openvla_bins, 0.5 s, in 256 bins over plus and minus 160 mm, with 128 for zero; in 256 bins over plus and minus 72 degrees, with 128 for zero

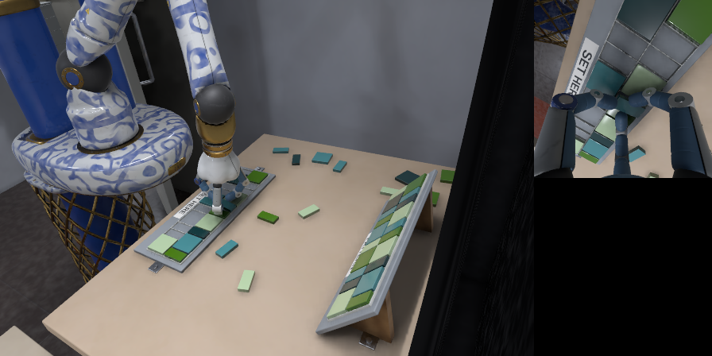R -102 57 845, -3 77 64, 86 35 -38, 20, tips 0 -17 130, 17 8 133, -17 7 132. Base. Camera 523, -12 -83 -55

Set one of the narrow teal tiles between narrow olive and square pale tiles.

128 128 128 128 128 128 50 128 124 129 136 131 130 121 131 130 128 128 128
